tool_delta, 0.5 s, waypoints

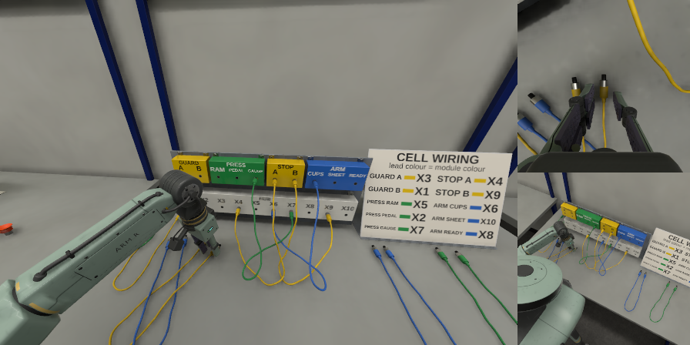R -146 448 362, 10 98 16, 85 0 -52, 30. Base. Camera 482, 0 46 89, 100 0 0

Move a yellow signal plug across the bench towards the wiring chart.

R499500512500500500500 B500500500
